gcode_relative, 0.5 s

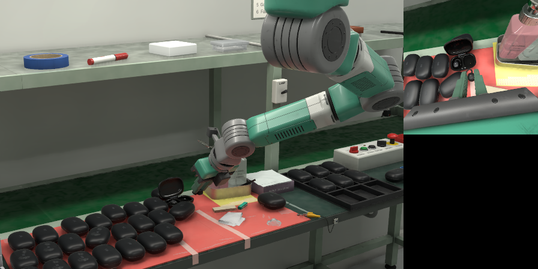R 486 -87 68, 67 7 -74, 11 -99 0, 16. Camera -801 718 639, 81 -51 -27, -53 -85 0

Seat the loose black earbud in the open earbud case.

G91 G1 X46.3 Y5.8 Z-19.9 A0.0 B0.0 C0.0 S11.2
